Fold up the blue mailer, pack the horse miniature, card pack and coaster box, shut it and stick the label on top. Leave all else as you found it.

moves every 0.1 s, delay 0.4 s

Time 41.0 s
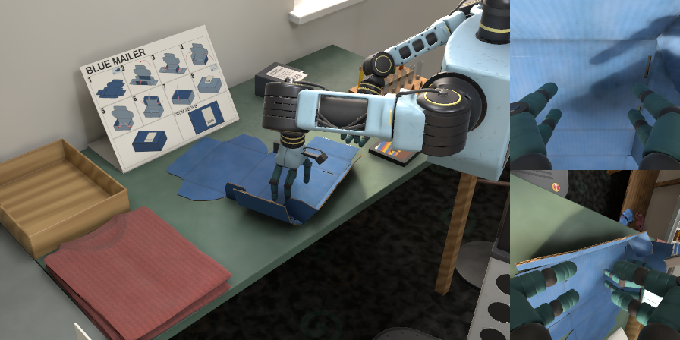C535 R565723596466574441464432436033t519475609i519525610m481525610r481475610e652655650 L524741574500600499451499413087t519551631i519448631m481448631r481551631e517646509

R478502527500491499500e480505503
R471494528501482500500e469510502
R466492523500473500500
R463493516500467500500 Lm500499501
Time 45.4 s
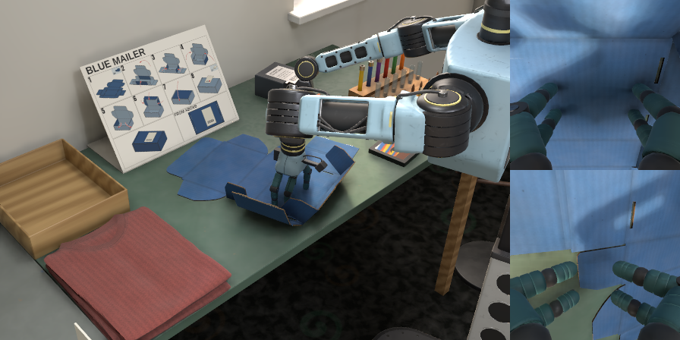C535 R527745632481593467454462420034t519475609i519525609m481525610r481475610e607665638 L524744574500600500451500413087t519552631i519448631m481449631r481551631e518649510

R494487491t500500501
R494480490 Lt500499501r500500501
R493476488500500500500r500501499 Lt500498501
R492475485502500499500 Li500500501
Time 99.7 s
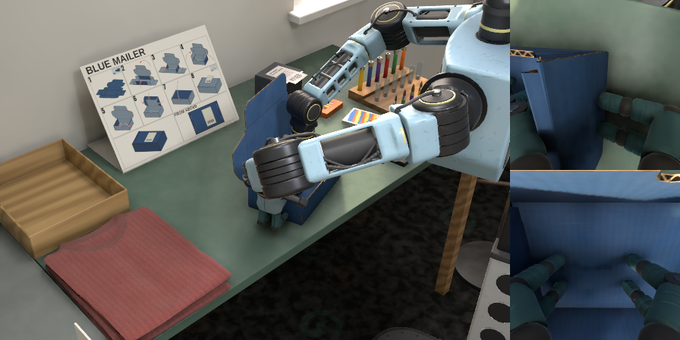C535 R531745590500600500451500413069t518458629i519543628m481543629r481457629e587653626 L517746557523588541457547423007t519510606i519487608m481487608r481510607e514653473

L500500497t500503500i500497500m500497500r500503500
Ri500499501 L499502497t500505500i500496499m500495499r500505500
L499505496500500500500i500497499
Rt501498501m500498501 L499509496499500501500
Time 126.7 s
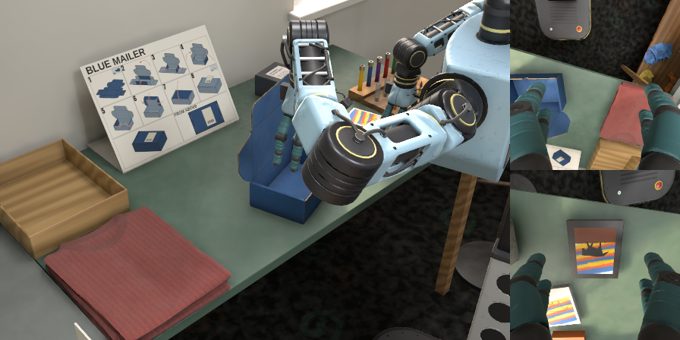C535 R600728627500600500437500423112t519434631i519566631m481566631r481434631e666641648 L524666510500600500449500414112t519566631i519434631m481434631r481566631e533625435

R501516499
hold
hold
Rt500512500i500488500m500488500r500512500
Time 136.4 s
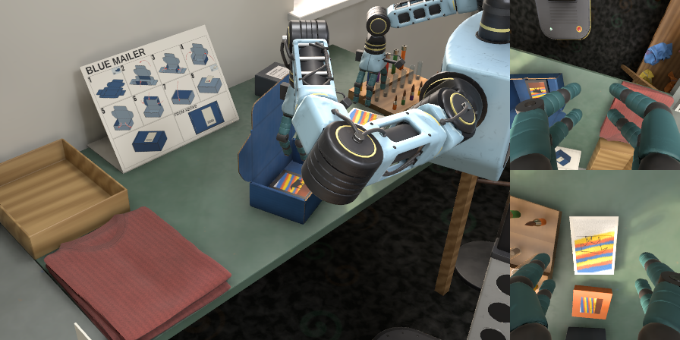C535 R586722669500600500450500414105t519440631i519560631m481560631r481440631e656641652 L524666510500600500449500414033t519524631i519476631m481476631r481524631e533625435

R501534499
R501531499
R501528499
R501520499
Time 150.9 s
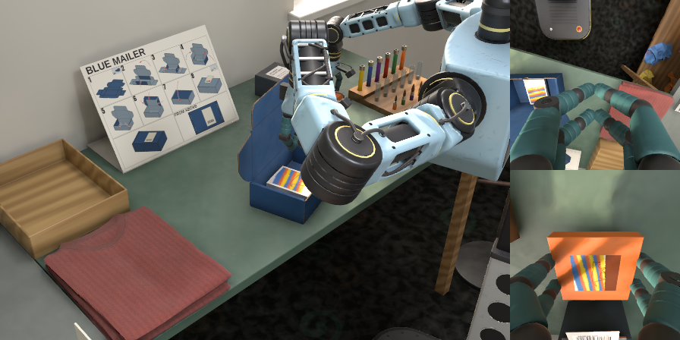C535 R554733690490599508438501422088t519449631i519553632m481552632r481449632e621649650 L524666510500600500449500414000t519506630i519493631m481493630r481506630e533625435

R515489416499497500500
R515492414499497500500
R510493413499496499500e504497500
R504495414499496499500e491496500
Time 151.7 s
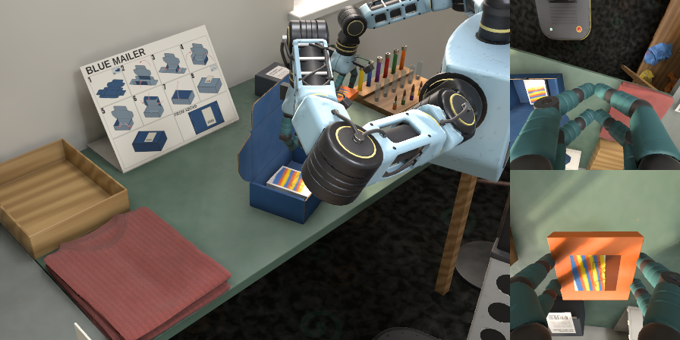C535 R560715653490599508442500419088t519449631i519553632m481552632r481449632e639639654 L524666510500600500449500414000t519506630i519493631m481493630r481506630e533625435

R473502420499496500500e437503484
R464504424499496500500
R455505429499497500500
R449506431499497500500
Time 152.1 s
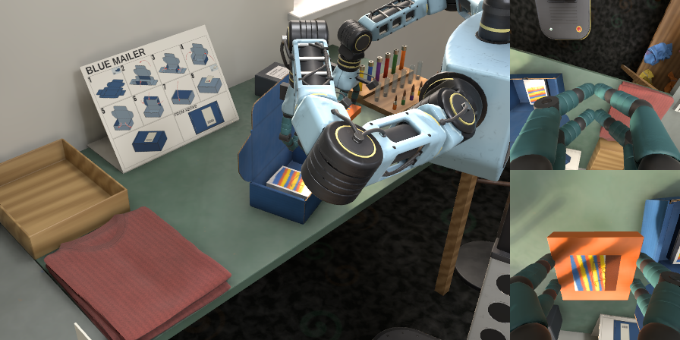C535 R558715628490599508445501417088t519449631i519553632m481552632r481449632e631639653 L524666510500600500449500414000t519506630i519493631m481493630r481506630e533625435

R446507433499497501500
R448507436499496501500e439510450
R462505452e458508461
Re476503476
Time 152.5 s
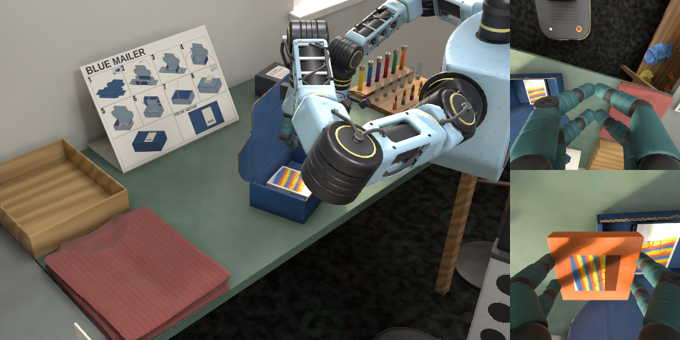C535 R548716604490599507448501415088t519449631i519553632m481552632r481449632e610640647 L524666510500600500449500414000t519506630i519493631m481493630r481506630e533624435

hold
hold
hold
R501499500500500501500
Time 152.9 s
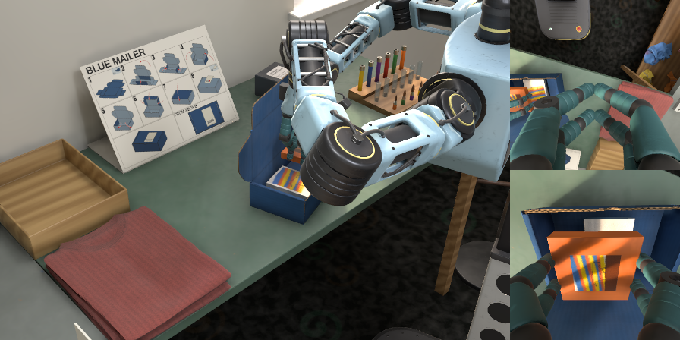C535 R532718585491599506451501413088t519449631i519553632m481552632r481449632e591644633 L524666509500600500449500414000t519506630i519493631m481493630r481506630e533625435

hold
hold
R498516502
R495532505
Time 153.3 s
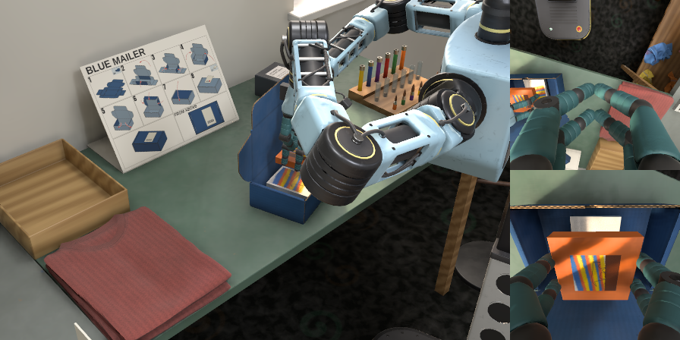C535 R530718582490599506451500413088t519449631i519553632m481552632r481449632e589644630 L524666510500600500449500414000t519506630i519493631m481493630r481506630e533625435

R495544505
R496544503
R499534501
R501523500
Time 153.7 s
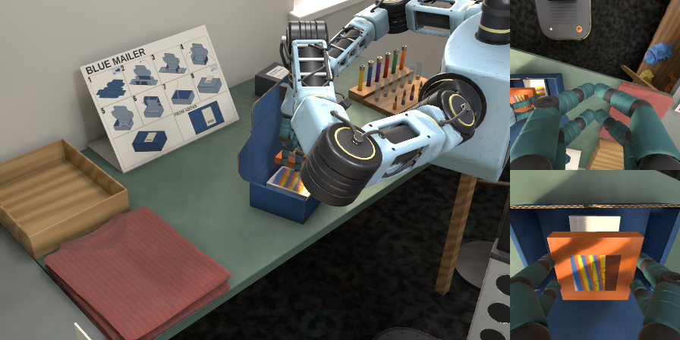C535 R529720582490599506451500413088t519449631i519553632m481552632r481449632e588646630 L524666509500600500449500414000t519506630i519493631m481493630r481506630e533625435

R501515500
R502511500t500513501i500479501m500479501r500519501
R501507501t500504501i500493501m500493501r500506501
R501504501t500499500i500501500m500501500r500499500
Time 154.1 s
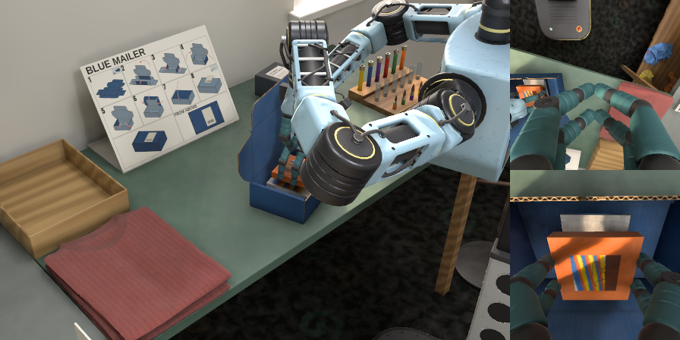C535 R528732583490599506451500413088t519449631i519553632m481552632r481449632e588651627 L524666509500600500449500414000t519506630i519493631m481493630r481506630e533625435

Rt500497500i500503500m500503500r500497500
Rt500496500i500505500m500505500r500496500
Rt500490500i500509500m500509500r500491500
Ri500507500
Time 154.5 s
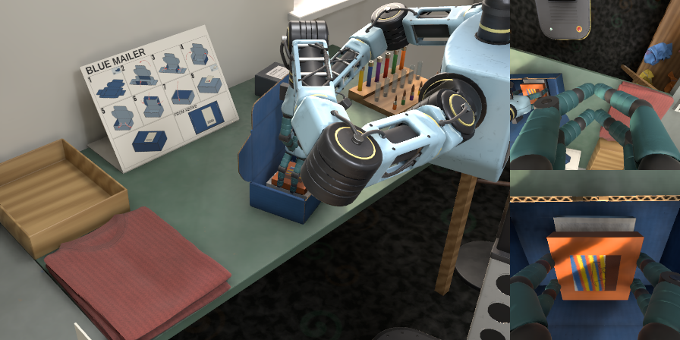C535 R528736583490599506451500413089t519448631i519553632m481553632r481448632e588653626 L524666509500600500449500414000t519506630i519493631m481493630r481506630e533625435

Rt500495500i500504500m500504500
hold
Ri500499500
hold
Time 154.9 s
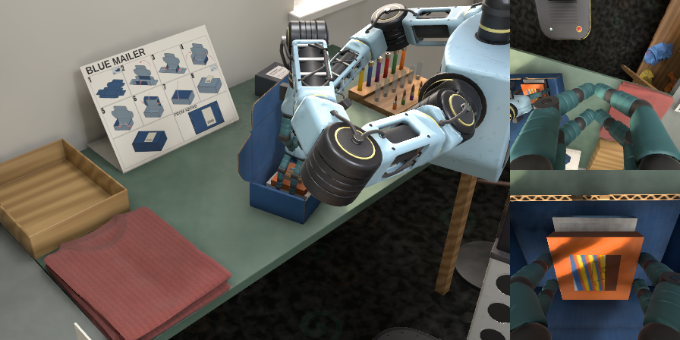C535 R528737583489599506451500413101t519442631i519559632m481559632r481443632e588654626 L524666509500600500449500414000t519506630i519493631m481493630r481506630e533625435

hold
hold
hold
R502500501
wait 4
R502483500 L497501510499512503500
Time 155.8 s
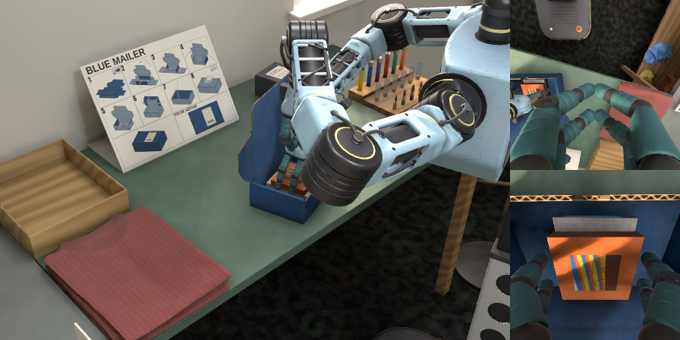C535 R528737583489599506451500413109t519437631i519562631m481563631r481437631e588654626 L524666509500600500449500414000t519506630i519493631m481493630r481506630e533625435

R503467500t500505500i500495500m500495500r500505500e502482508 L492502521499524506500
R507451502500498501500t500511500i500489500m500489500r500511500e506472515 L488504530498535509500
R512445508499495503500t500511500i500489500r500511500 L486504534498539510500e483479529
R522451520498485507500t500511499i500490499m500490499r500510499 L486504534498541510500e485480529
R532462533497475513500t500511499i500490499m500490499r500510499 L486504534498541510500
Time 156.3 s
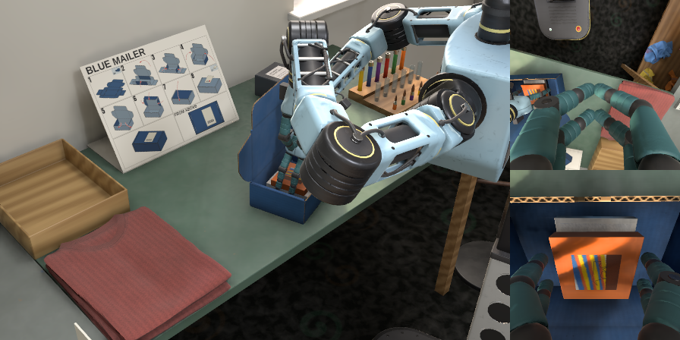C535 R528735583489599506451500413109t519437631i519562631m481563632r481437631e588653627 L523666510499600500445499417000t519506630i519493631m481493630r481506630e532624435

R541473543496466517500t500511500i500489500m500489500r500510500 L487504534498541511500
R546479548495462519500t500506500i500495500m500495500r500505500 L486504535498541511500
R546481550495461520500t500504500i500495500m500495500r500505500 L487504537498541511500
R542481551495460521500t500502500 L487503541498540511500
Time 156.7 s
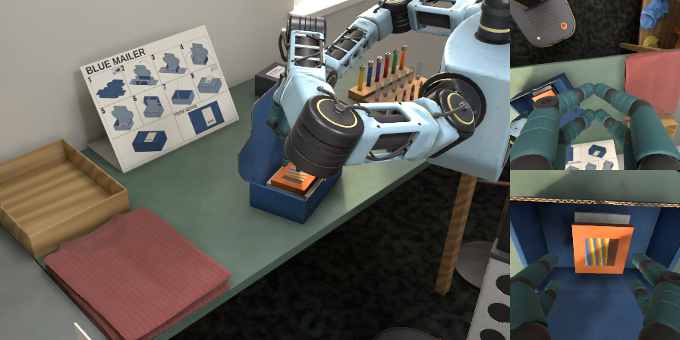C535 R531720586484599504458497409082t519451631i519550631m481551631r481450631e592645633 L518667520490599499417491444000t519506630i519493631m481493630r481506630e527618443

R533479552495460521500t500509499i500487499m500487499r500513499 L490502551499536509500e487487541
R524477554495460521500t500503500i500495500m500495500r500505500 L493500561499530508500
R515475555495461521500t500498500i500501500m500501500r500501500 L496499572499526507500
R509474557495461522500m500504500r500496500 L497499578499524507500
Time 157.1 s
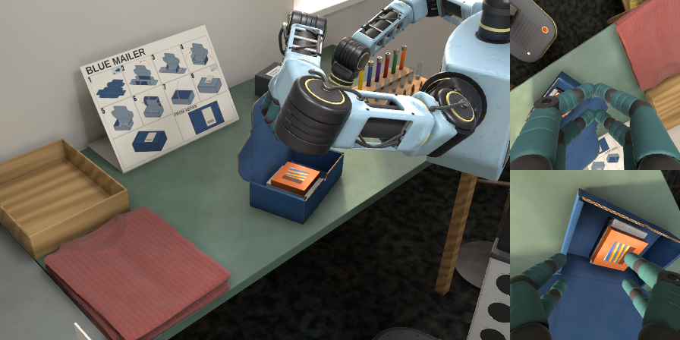C535 R544713600467594489497487401066t519460631i519542631m481543631r481457631e617641649 L514669531480598503403481484000t519506630i519493631m481493630r481506630e523615452

R503475555495461522500 L499499582500523506500
R494475553496462522500 L499498583500522506500e500496574
R476478546496466520500 L500498583501522506500e505499573
R461481538496472517500 L500498579501521506500e509502569
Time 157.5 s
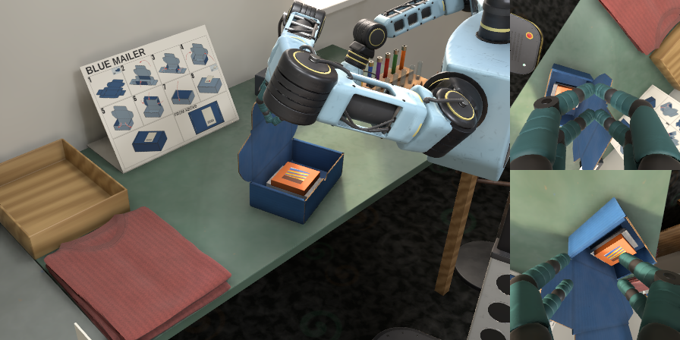C535 R551705618456583465545486412061t519461631i519538631m481539631r481462631e647640653 L511669552474596509406472519000t519506630i519493631m481493630r481506630e518610472

R463487524497481512500 L500498559501516504500
hold
hold
L502498502
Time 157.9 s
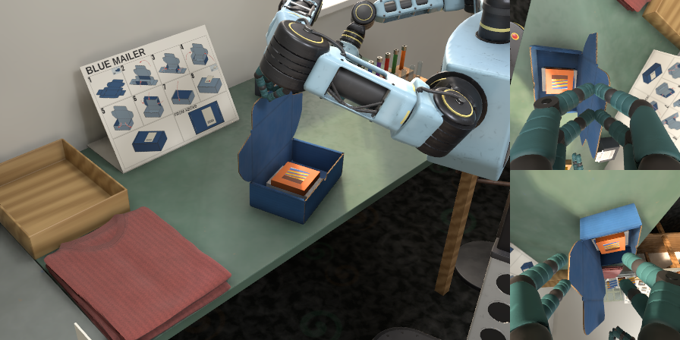C535 R548699632457573447573494432063t519460631i519540631m481540631r481460631e648641653 L510669575471595513413469537000t519506630i519493631m481493630r481506630e518609489

hold
hold
hold
hold
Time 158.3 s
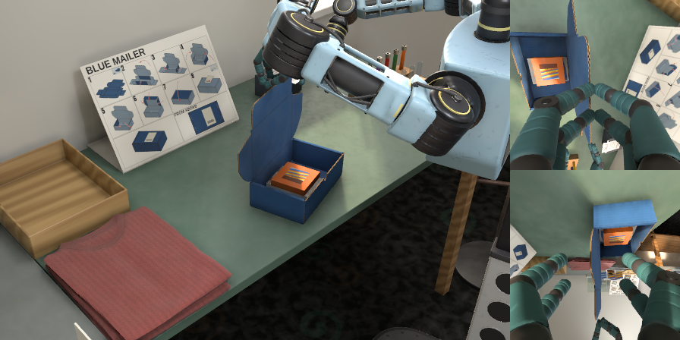C535 R540697637459568440582498442063t519460631i519540631m481540631r481460631e637643653 L510669587471594516418467547000t519506630i519493631m481493630r481506630e520610501

R499500498 L499500498
R499500497
L499499498
hold
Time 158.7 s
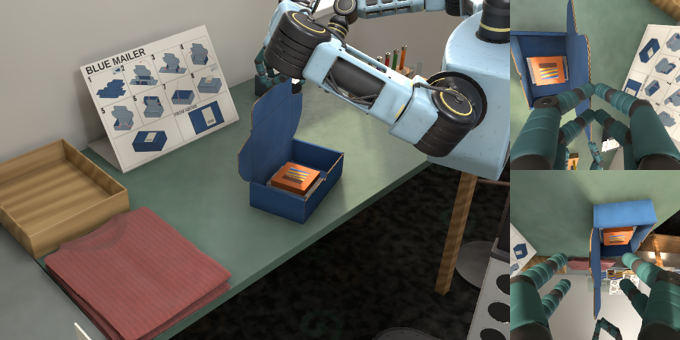C535 R540697637458568440582499442063t519460631i519540631m481540631r481460631e637643653 L510668587470594517418466547000t519506630i519493631m481493630r481506630e520610501

hold
R500499499
hold
hold
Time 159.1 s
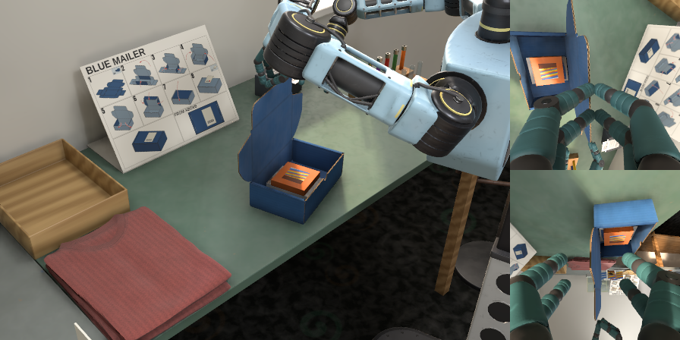C535 R540697636458568440582499442063t519460631i519540631m481540631r481460631e636643653 L510668587470594517418466547000t519506630i519493631m481493630r481506630e520610501

Rt500512500i500488500m500488500r500512500 L501509498
L501518498
Rt500512500i500488500m500488500r500512500 L501523498
Rt500504499i500494499m500494499r500506499 L501520498
Rt500512497i500481495m500481495r500519495 L503514497
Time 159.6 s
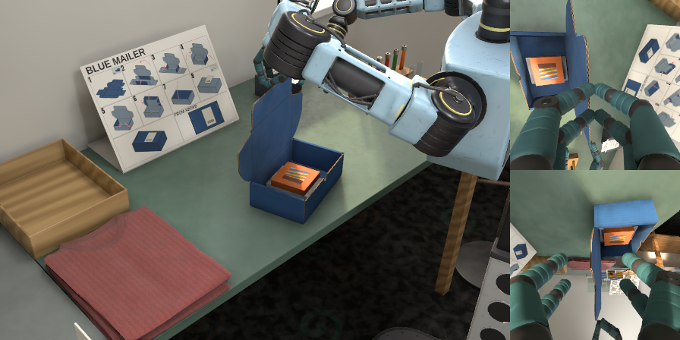C535 R540697636458568440582499442063t519460631i519539631m481540631r481461631e636643653 L509668587470594517418466547000t519506630i519493631m481493630r481506630e520610501

Rt500504500i500493499m500493499r500507499 L506508495
Rt500511497i500483495m500483495r500517495 L509504494
Rt500496502i500507502m500507502r500493502 L511503492t500495498i500508497m500507497r500493497
L516506489e500497496
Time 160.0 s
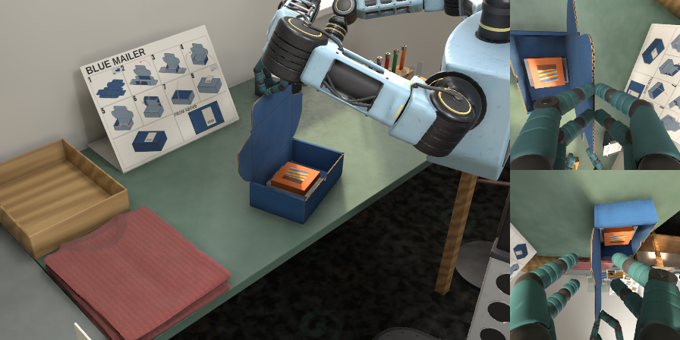C535 R540697636458568440582499442037t519473630i519527631m481527631r481473631e636643653 L509675587470594517418466547000t519506630i519493631m481493630r481506630e519612502

Rt500493502r500489503 L521510486r500493498e500497495
L525516484i500507497m500507498e499499495
L526523483t500495499e498503496
L524530485t500496499i500506497m500506498r500494498e498506500
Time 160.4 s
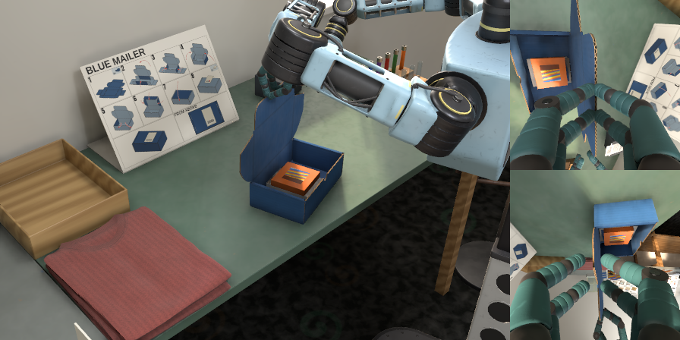C535 R540697636458568440582499442021t519480630i519517629m481517629r481483629e636643653 L512676585470594517418465546000t519505630i519494630m481494630r481506630e519613501

L518538487i500507497m500507497r500493498
L511543492
L506540495
L503538496t500497499i500507497
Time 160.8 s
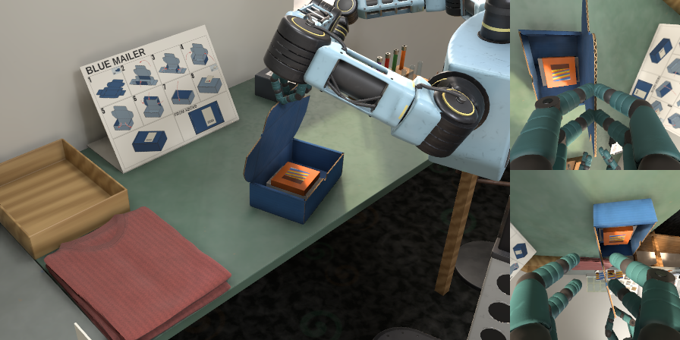C535 R541696636458568440582499442034t519475631i519525631m481525631r481475631e636643653 L520677581469593518419464546000t519504629i519494630m481495630r481504629e519611499

L499536499500501500500t500496499
L493536502
L488533505t500495498i500509496m500509496r500492496
L489525505t500494497i500511495m500511495r500490495
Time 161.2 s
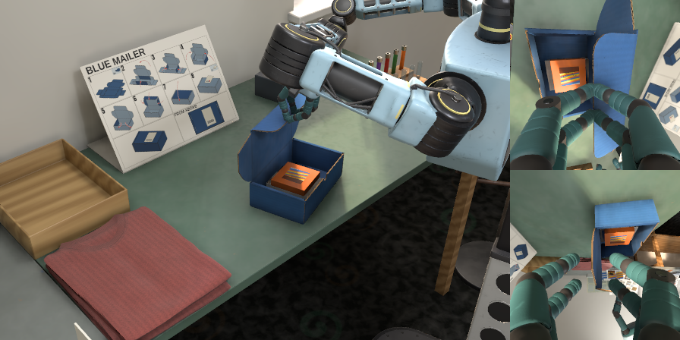C535 R539697637459568440582499442034t519475631i519525631m481525631r481475631e636643653 L523691579470594517418466546000t519504630i519495630m481495630r481504630e517615500

L496514500
L514500485t500500499i500505497m500505497r500497498e499495493
L530490467501500499500t500512501i500492500m500491500r500510501e498487481
L526487450506500493500t500518501i500483500m500482500r500519501e492489449
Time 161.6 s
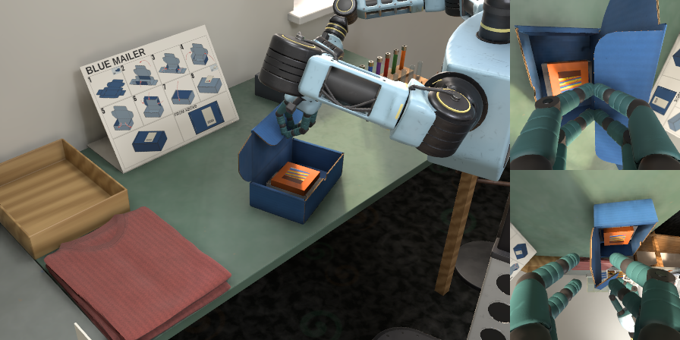C535 R540697636458568440582499442034t519475631i519525631m481525631r481475631e636643653 L521701580470594517419466547000t518504630i519493631m481493631r481505630e517621503

L511489439512500486500t500519501i500482501m500482501r500519501e490499416
L488493432518501478500t500514500i500487500
L471496430522502473500t500506500m500494500
L456499433525502470500t500501500
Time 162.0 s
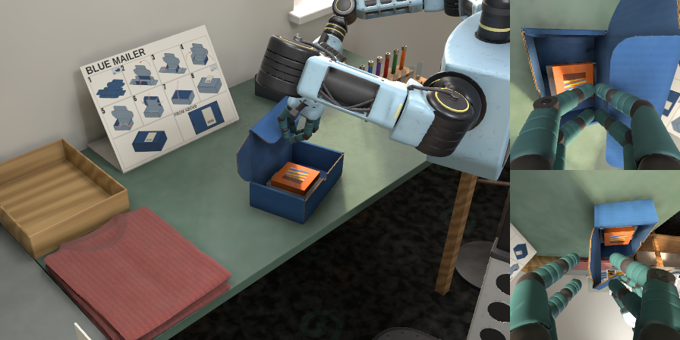C535 R540697636458568440582499442034t519475631i519525631m481525631r481475631e636643653 L525701576470594517419466547003t519510630i519490631m481490631r481509631e516620501

L445500441526502470500
L435500451527501471500
L429499463526500472500
L426496485523500477500
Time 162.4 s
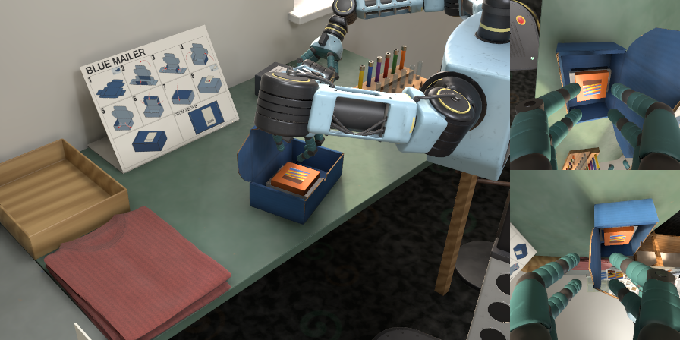C535 R540697636458568440582499442034t519475631i519525631m481525631r481475631e636643653 L523699557491594534413476543035t519526631i519475631m481475631r481525632e514622471

L430493506518500483500
L450493515513500490500
L472495513
hold
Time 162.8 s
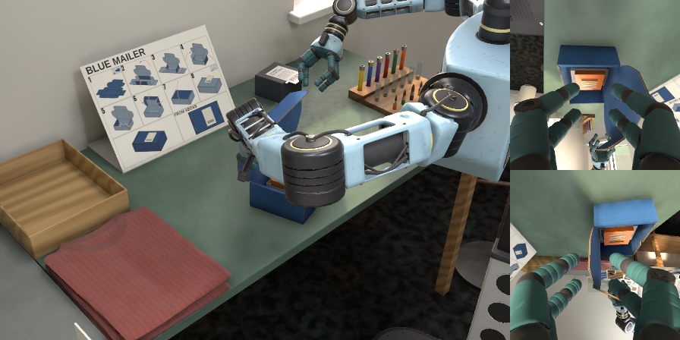C535 R540697636458568440582499442034t519475631i519525631m481525631r481475631e636643653 L505699542520580557409494541035t519525631i519474631m481474631r481526632e524634444

hold
L501498500
hold
hold
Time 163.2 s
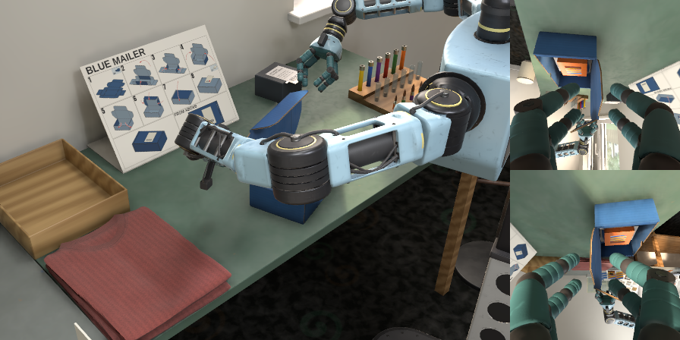C535 R539697636459568440582499442034t519475631i519525631m481525631r481475631e636643653 L489697546529568567409500540035t519525631i519474631m481474631r481526632e520638451

hold
L502499500
R502499500 L503499500
hold
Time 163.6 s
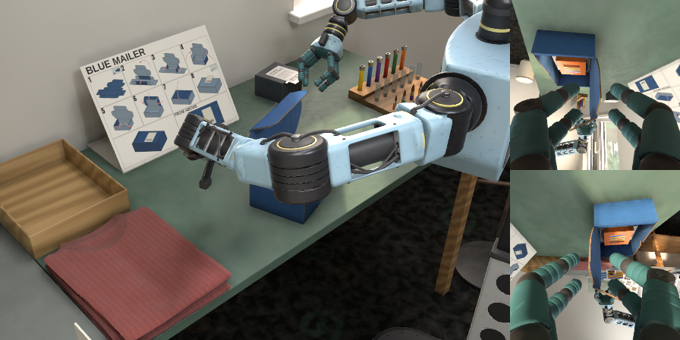C535 R540697636458568440582499442034t519475631i519525631m481525631r481475631e636643653 L489697546529568567408499540035t519525631i519474631m481474631r481526632e519638451

R502499500 L502499500
hold
hold
R496508492t500505500i500496500m500496500r500504500 L505507507t500495500i500505500m500505500r500494500
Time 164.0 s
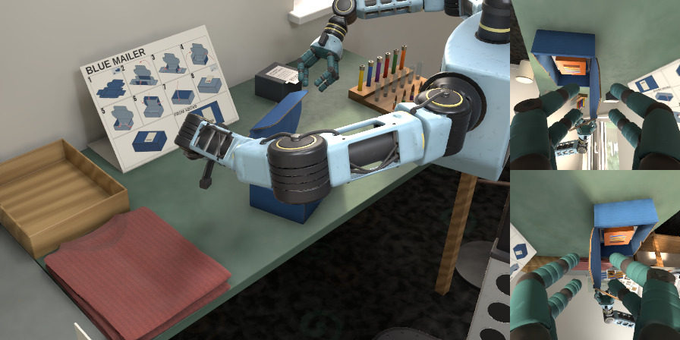C535 R540697636458568440582499442034t519475631i519525631m481525631r481475631e636643653 L489697546529568567408499540035t519525631i519474631m481474631r481526632e520638451

R491516484 L508516515499500499500e495512512
R487523478t500505500i500496500r500504500 L511523522t500495500m500505500e493519517
R485526475t500501500m500498500 L512527526t500498499i500503499m500504499r500496498e493521519
R484527475t500506498i500490497m500490497r500510497 L512527527499500499500t500493498i500510497m500511497r500489496e494522520
R485526475t500503499i500497499m500497499r500504499 L512526525t500499500i500501500m500501500r500500499e494521521
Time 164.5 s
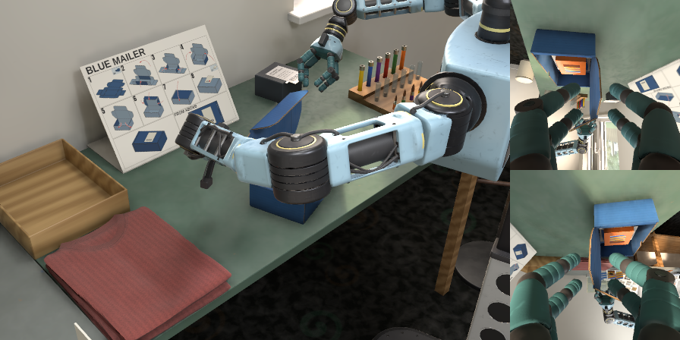C535 R539698635458568440582499442030t519477631i519523631m481524631r481476631e636643653 L490697547529568567408499540031t519523631i519476631m481476631r481523632e519638451

R490518482500501500500t500507498i500490497m500490497r500510497 L510519518t500501501r500502501e496516516
R495511489t500497502i500504502m500503502r500497502
Ri500504502r500496502
Rt500502501i500500502m500500502r500500502 Lt500495500i500504500m500504500r500496500
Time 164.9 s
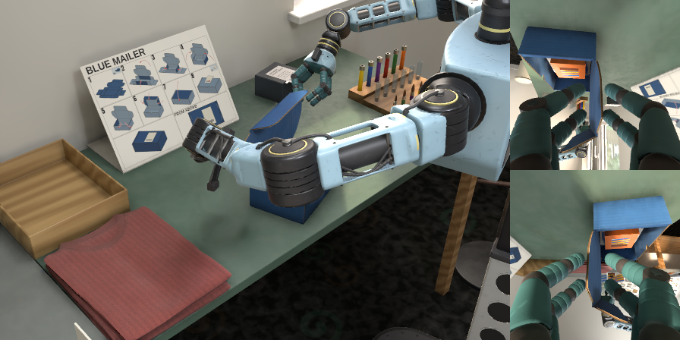C535 R535706628459568440582499442019t519482630i519517630m481517630r481483630e631646653 L493706555530569566409501541018t519517630i519483630m481484630r481515629e517644456

Rt500505500m500497501r500503501 Lr500496500
R501499499t500506499i500496500 Lt500495500i500504500m500505500r500496500
Rt500501500i500495500m500495500r500505500 Lt500495500i500504500m500504500r500496500
Rt500499500i500495500m500495500r500505500 Lt500495500m500504500r500496500
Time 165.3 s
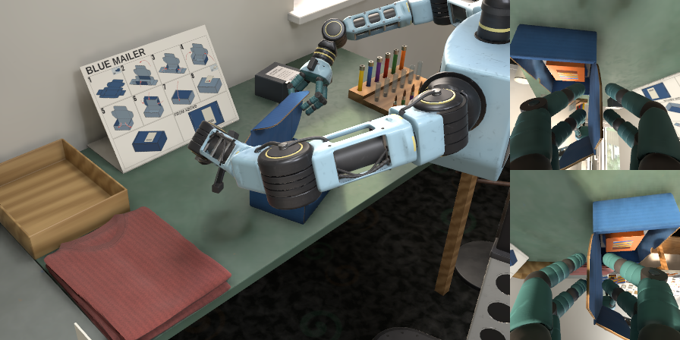C535 R532710625458568440581498442020t519482631i519518631m481518631r481483631e628648652 L495709558530569566409501540021t519518631i519481631m481481631r481518631e517647460

Ri500495500m500495500r500505500 Lt500495500i500504500m500505500r500496500
Ri500495500m500495500r500505500 Lt500499499i500504500r500496500
Ri500495500m500495500r500505500 Lt500501499m500505500r500496500
Ri500495500m500495500r500505500 Lt500501500i500504500m500505500r500496500
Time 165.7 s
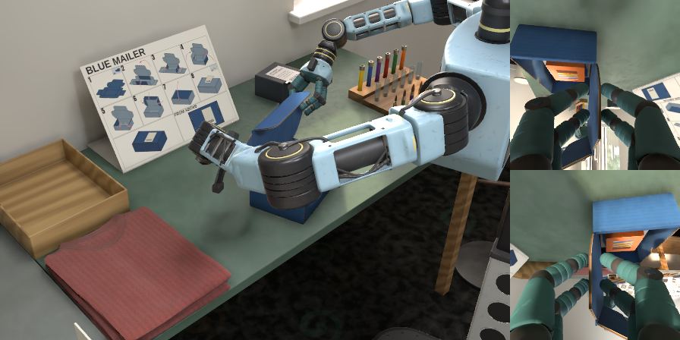C535 R532710625458568440581498442011t519486631i519513631m481513631r481487631e628648652 L495709558530569566408501540011t519513631i519486631m481486631r481514631e517647460

Rt500502499i500498499m500497499r500504498 Lm500499500r500496500
Rt500507497i500492495m500490494r500511494 Lt500501501i500504501m500499500r500496501
Rt500512495i500485491m500482490r500519489 Li500504501r500501500
Rt500514494i500481488m500477486r500524486 Lt500499499i500502500m500501499r500499499
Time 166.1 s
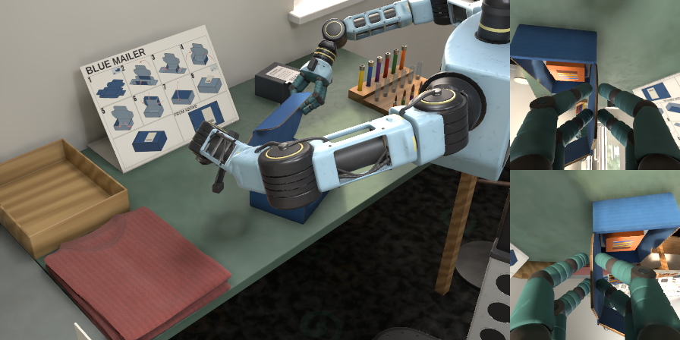C535 R532709625458568440581498442006t519485631i519507631m481508631r481491632e628648652 L495709558530569566409501540006t519511631i519490631m481491631r481509631e517647460

Lt500493497i500507496m500511496r500490495
R502499499500501500500t500511495 L502500500500499500500t500487495i500515491m500519491r500481491
R504499497500508501500 L505500498500492500500t500484493i500521487m500524487r500476487
R508499495501516501500 L509500496501484501500t500486493r500477487
